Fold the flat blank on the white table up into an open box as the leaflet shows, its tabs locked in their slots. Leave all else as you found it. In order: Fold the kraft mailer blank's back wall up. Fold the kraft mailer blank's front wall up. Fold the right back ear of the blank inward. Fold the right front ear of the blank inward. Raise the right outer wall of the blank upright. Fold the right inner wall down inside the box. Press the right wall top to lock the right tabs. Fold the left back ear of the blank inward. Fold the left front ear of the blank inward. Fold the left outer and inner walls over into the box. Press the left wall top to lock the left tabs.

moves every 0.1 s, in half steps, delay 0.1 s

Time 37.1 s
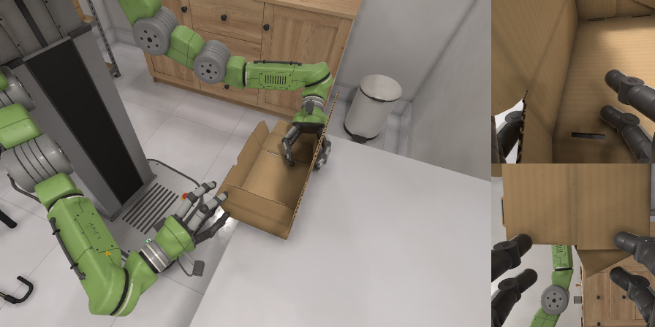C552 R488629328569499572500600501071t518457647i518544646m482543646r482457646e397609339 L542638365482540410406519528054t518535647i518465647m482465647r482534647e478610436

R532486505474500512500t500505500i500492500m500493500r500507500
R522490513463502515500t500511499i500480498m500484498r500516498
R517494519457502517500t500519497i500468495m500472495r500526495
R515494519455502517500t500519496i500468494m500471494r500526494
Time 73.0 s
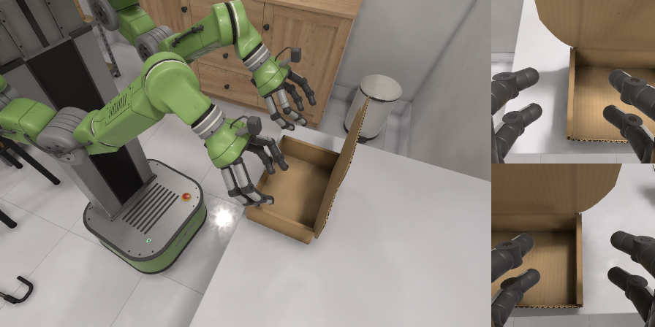C552 R513606326567569471460500408066t518459646i518541647m482541647r482460646e408605355 L535606377567568471460500408059t519538647i518462647m482463647r482537646e440600437

hold
hold
hold
hold
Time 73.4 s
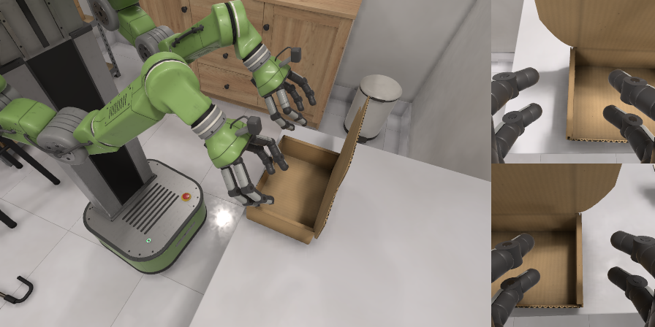C552 R513606326567568471460500408066t518459646i518541647m482541647r482460646e408605355 L535606377567568471460500408059t519538647i518462647m482463647r482537646e440600437

done
